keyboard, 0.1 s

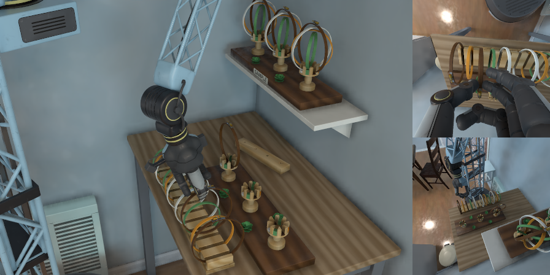R -23 730 955, 28 95 11, -39 0 92, 5, tips 0 -17 176, 30 18 178, 0 11 177, -30 -25 119. Base. Camera 949, 0 51 86, 100 0 0

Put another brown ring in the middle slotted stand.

> d11 r7 w6 q3 x5
